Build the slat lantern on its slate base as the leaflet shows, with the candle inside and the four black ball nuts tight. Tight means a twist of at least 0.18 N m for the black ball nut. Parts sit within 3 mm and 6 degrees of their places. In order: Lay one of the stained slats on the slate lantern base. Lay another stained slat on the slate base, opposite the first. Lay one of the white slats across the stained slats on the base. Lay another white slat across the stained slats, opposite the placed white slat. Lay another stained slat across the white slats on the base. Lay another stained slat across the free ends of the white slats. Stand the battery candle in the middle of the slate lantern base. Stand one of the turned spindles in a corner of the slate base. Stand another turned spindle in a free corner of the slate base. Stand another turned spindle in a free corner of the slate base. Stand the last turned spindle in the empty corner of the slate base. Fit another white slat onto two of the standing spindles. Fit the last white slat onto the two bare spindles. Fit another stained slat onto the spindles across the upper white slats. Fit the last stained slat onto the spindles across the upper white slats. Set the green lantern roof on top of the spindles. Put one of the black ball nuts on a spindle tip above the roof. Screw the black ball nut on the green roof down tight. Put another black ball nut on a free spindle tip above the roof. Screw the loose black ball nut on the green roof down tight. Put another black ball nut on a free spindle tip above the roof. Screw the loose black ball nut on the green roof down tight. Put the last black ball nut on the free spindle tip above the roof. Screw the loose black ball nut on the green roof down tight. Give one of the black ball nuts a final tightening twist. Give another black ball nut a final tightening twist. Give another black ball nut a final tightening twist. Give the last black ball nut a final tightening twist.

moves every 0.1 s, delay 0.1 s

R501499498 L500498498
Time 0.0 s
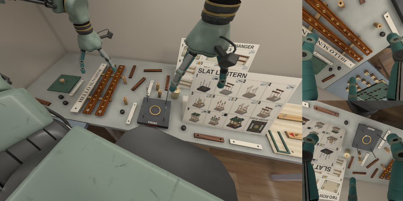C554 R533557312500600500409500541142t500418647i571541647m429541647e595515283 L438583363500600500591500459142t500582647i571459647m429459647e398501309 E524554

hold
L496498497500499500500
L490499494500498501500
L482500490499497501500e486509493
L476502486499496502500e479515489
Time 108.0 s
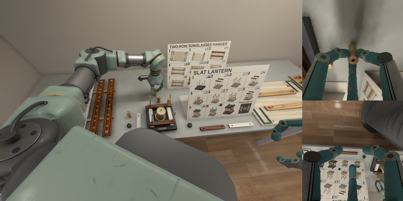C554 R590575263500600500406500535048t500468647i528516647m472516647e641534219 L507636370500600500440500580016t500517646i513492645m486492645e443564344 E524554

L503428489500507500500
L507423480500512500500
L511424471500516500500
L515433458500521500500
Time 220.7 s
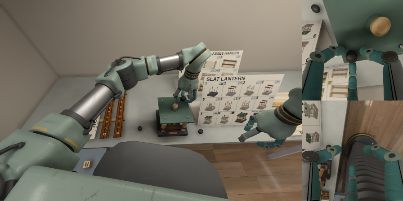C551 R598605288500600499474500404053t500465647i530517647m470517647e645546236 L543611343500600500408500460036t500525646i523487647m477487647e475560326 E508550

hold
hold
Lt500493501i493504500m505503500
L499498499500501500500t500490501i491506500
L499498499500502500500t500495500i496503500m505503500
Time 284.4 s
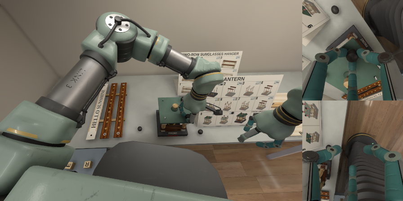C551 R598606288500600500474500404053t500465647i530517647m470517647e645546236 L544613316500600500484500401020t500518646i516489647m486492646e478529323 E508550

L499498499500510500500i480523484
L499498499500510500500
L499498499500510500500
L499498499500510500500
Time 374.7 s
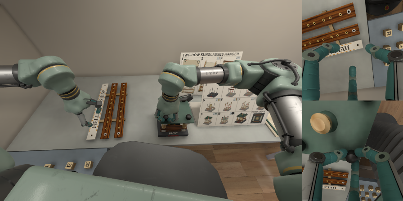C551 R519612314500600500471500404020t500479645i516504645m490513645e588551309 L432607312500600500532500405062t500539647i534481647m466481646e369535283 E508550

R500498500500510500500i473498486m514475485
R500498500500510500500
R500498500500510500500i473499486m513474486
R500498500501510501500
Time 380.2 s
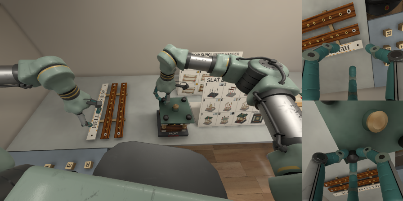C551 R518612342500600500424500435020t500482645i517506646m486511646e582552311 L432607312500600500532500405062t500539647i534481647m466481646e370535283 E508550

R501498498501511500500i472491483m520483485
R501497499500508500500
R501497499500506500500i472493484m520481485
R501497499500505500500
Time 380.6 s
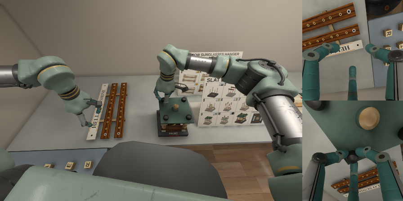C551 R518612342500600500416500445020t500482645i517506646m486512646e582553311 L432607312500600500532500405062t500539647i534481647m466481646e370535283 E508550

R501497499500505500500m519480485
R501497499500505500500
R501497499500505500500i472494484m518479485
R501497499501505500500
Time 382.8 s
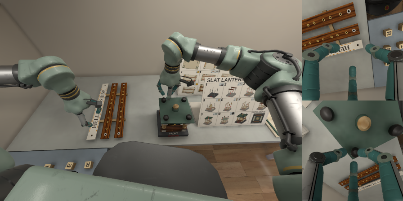C551 R527600342500600500414500449033t500475646i520512646m480514646e592543307 L433607312500600500532500405062t500539647i534481647m466481646e370535283 E508550

R556503500500487500500t500498501
R537513500500490500500
R517513499t500499500m499500500
R506507499m499500500
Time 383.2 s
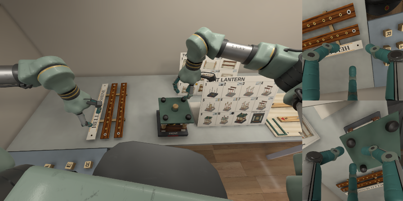C551 R544601343500600500423500437041t500471647i525514646m476515647e602544302 L432607312500600500532500405062t500539647i534481647m466481646e369535283 E508550

hold
hold
hold
R503508498t500503500i498499500m503498500
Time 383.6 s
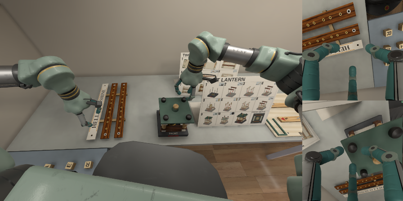C551 R545602343500600500423500436042t500471647i525514646m475515647e603544302 L432607312500600500532500405062t500539647i534481647m466481646e369535283 E508550

R503516498500499500500t500505499i494496498m507496498
R503522498t500503500i498499500m502499500
R501520499t500506498i492496497m508495497
R501515499t500500501i501501501m498501501
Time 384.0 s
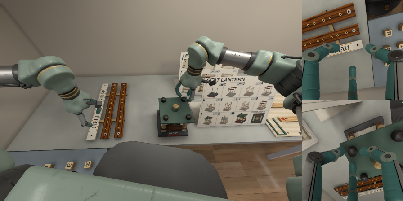C551 R546608343500600500424500435033t500474646i522512646m479512646e603548302 L432607312500600500532500405062t500539647i534481647m466481646e369535283 E508550

R501511498
hold
R501502498t500499500
hold
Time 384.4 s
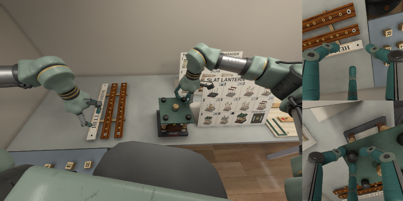C551 R546612343500600500424500435035t500474647i522513646m478513647e603550302 L432607312500600500532500405062t500539647i534481647m466481646e369535283 E508550

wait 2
Rt500504500i497498500m504498500
Rt500505500i496498500
Rt500505500m505497500
Rt500505500i496498500m505497500
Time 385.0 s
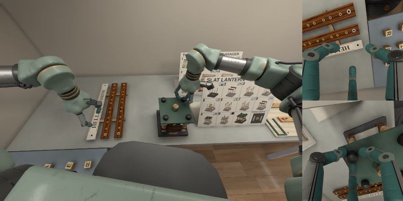C551 R546612343500600500424500435028t500479647i519511646m481511647e603550302 L432607312500600500532500405062t500539647i534481647m466481646e369535283 E508550

Rt500505500i496498500m502499500
Rt500500499i496498500m500500499
Rt500499499i496497500m500500499
Rt500505498i496497498m507496497
Rt500514495i488492493m516490492
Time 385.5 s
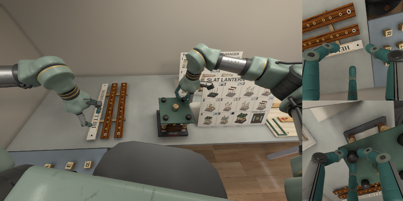C551 R546612343500600500424500435024t500480646i516509647m481511647e603550302 L432607312500600500532500405062t500539647i534481647m466481646e369535283 E508550

Rt500517493i483490489m521488489
R501499499500501501500
R501499499500505501500
R500498499500511500500
R500498499500515500500
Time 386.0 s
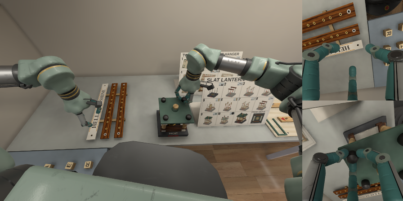C551 R546612343500600500422500438021t500482646i515509646m483511646e603550301 L432607312500600500532500405062t500539647i534481647m466481646e369535283 E508550

R500498499500516500500
R501498499500516500500
R501498498500515500500t500516492i480492489m517485489
R501498498500514500500t500518491i477492487m519483487
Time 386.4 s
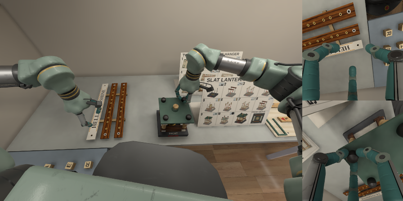C551 R545612343500600500412500452020t500482646i516507646m485512646e603551301 L432607312500600500532500405062t500539647i534481647m466481646e369535283 E508550

R501498498500514500500t500520490i474492485m520481485
R501498498500514500500t500520489i473492484m521479484
R501498498500514500500
R501498498500511500500i473493484m520477484
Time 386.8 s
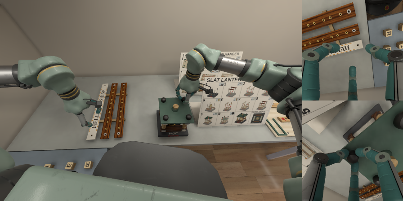C551 R546612343500600500405500469020t500483646i516505646m487514646e603553301 L432607312500600500532500405062t500539647i534481647m466481646e369535283 E508550

R501498499500508500500i473495484m519476484
R500498500500506500500
R500498500500506500500t501520490i474497486m519474484
R501498500501506500500
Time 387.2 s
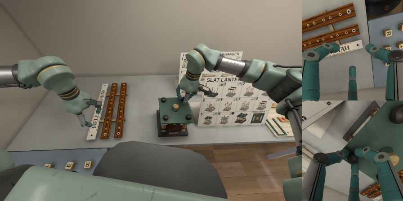C551 R546612343500600499402500478019t500483646i515504645m486515646e603553302 L432607312500600500532500405062t500539647i534481647m466481646e369535283 E508550

R501498500501505500500t501520489i473499485m518472483
R501498500500505500500
R500498500500505500500t501520490i472500486m517470483
R501499499500499500500
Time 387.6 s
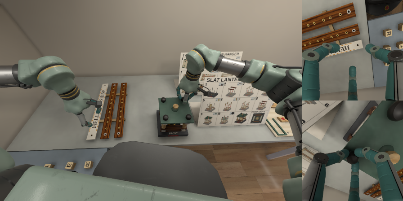C551 R546612343500600500401500484019t500483646i515504645m487515646e603554302 L432607312500600500532500405062t500539647i534481647m466481646e369535283 E508550

Rt501520489i472502486m516469482
hold
hold
Rt501520489i473502487m517468482
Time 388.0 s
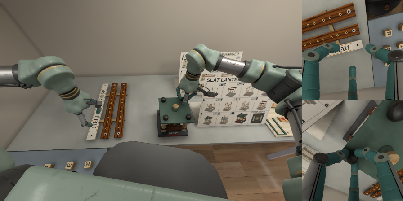C551 R546612342500600500402500482019t500483646i514506645m485514646e603554302 L432607312500600500532500405062t500539647i534481647m466481646e369535283 E508550

R501498500t501511495i486500494m513485492
Rt500501500i500499500m501500500
R501490500t500499500i501500500m499501500
R501477500t500497500i502501500m497500500
R501466492501494500500t500496499i502502499m496500499
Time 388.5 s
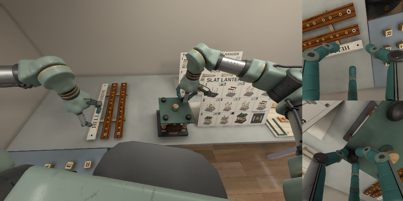C551 R546609343500600500402500482023t500481646i516506646m484516647e603552301 L432607312500600500532500405062t500539647i534481647m466481646e369535283 E508550

R501464477501481500500t500492500i507505500m492502500
R501471461500468500500t500492500i508507501m492501500
R502479450500459500500t500493500m494499500
R502489447499456500500i504505501m496498500
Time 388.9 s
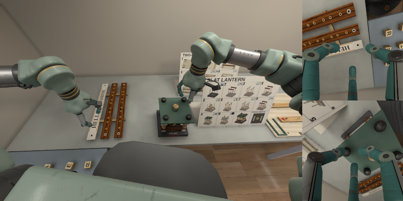C551 R546599332500600501412501453038t500472646i523512646m477517646e608544298 L432607312500600500532500405062t500539647i534481647m466481646e369535283 E508550

R502497449499456500500
R501505459499462500500
R501512472499471500500i501501500
R501513484499482500500
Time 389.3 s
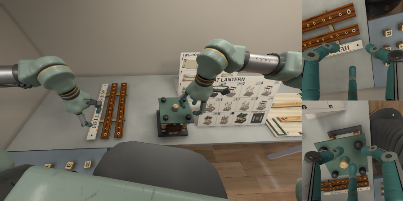C551 R546600318500600501443501418042t500471646i525514646m475515646e612542295 L432607312500600500532500405062t500539647i534481647m466481646e369535283 E508550

R501509492
R501503496500497501500
hold
hold
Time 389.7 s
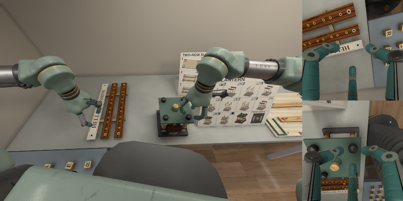C551 R546603316500600500450500414042t500471646i525515646m475515646e613544294 L432607312500600500532500405062t500539647i534481647m466481646e369535283 E508550

R501499499500500500500
R501504499i499499500m501499500
R501512498t500505499i492496498m507495498
R501519498t500502500i498499500m502498500
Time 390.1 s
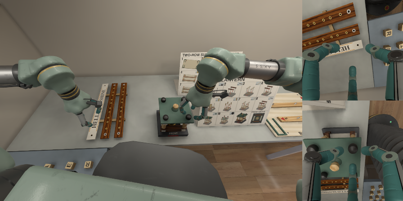C551 R546604316500600500450500414040t500471646i524514646m476514646e613545294 L432607312500600500532500405062t500539647i534481647m466481646e369535283 E508550

R501521498t500504499i494497498m506497498
R501518498500500500500t500511496i486492494m514492494
R501513498t500501500i498499500m502499500
R500508499t500505499i493496498m507496498
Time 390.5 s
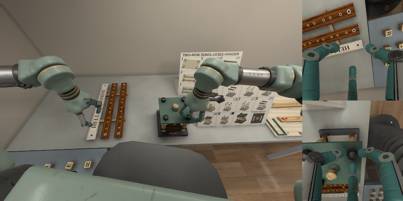C551 R546611315500600500450500413020t500480644i514508643m485509643e613549294 L432607312500600500532500405062t500539647i534481647m466481646e369535283 E508550

R501504499t500494503i509505504m491505504
Ri509505503m492505503
Ri510506503m491506503
Ri504502501m497502501
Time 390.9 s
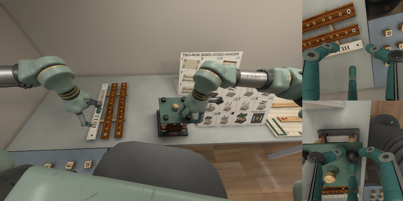C551 R546612316500600500450500413036t500474646i523514647m477514647e613550294 L432607312500600500532500405062t500539647i534481647m466481646e369535283 E508550

Ri500499500
Rt500505500i495497499m505497499
hold
Rt500505500i495497500m505497500
Rt500505500i496498500m504497500
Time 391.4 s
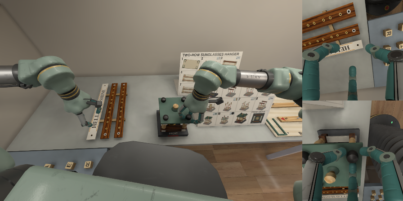C551 R546612315500600500450500413030t500478646i521512646m479512646e613550294 L432607312500600500532500405062t500539647i534481647m466481646e369535283 E508550

Rt500505500i496498500m504497500
Rt500500499i496498500m505497500
Rt500499500i496498500m501500500
Rt500505498i495497498m506497497
